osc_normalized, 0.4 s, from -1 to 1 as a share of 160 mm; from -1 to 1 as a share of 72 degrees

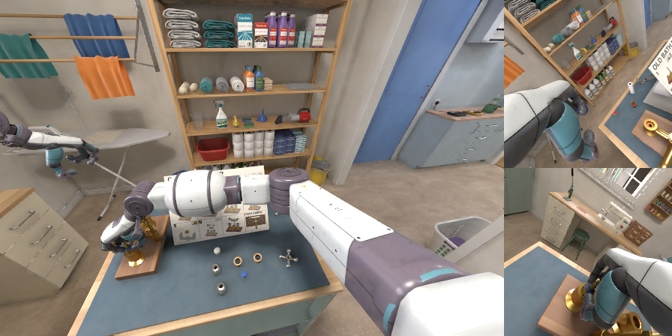R 520 362 107, 0 1 -100, 0 100 1, 9, tips 24 37 133, 27 78 135, 8 56 78. L 721 501 340, -1 0 -100, -92 40 0, 24, tips 24 -28 133, 25 -89 135, 9 -54 92. Base. Camera 122 -17 708, 79 -15 -59, -18 -98 0

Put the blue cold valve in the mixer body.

[-0.001, -0.009, -0.001, 0.000, 0.006, -0.420, 1.00, 0.000, 0.000, 0.000, 0.000, 0.000, 0.000, 0.000, 0.000, 0.000, 0.000, 0.000, 0.000, 0.000, 0.000, 0.000, 0.60, 0.000, 0.000, 0.000, 0.000, 0.000, 0.000, 0.000, 0.000, 0.000, 0.000, 0.000, 0.000]
